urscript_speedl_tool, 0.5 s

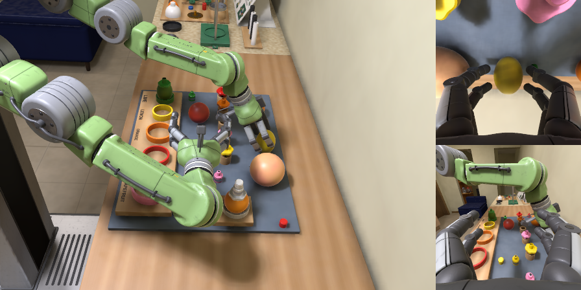R -9 542 703, -2 0 100, 100 0 2, 100, tips 19 -58 147, 18 58 147, -18 58 147, -18 -58 147. L 175 681 835, 50 87 1, -2 0 100, 60, tips 19 37 146, 18 -39 146, -18 -39 146, -18 38 146. Base. Camera 1604, 4 65 76, 100 -6 0

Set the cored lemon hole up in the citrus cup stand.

speedl(in_tool([0.000, 0.000, 0.000, 0.00, 0.00, 0.00]), a=5) # right
rq_move(51) # right
set_thumb([0.000, 0.000, 0.000]) # right
set_index([0.000, 0.000, 0.000]) # right
set_middle([0.000, 0.000, 0.000]) # right
set_ring([0.000, 0.000, 0.000]) # right
speedl(in_tool([0.000, 0.002, 0.020, -0.01, 0.00, 0.00]), a=5) # left
rq_move(165) # left
set_thumb([0.000, -0.012, 0.000]) # left
set_index([0.000, 0.014, 0.000]) # left
set_middle([0.000, 0.013, 0.000]) # left
set_ring([0.000, -0.011, 0.000]) # left
set_base([0.000, 0.000, 0.000])
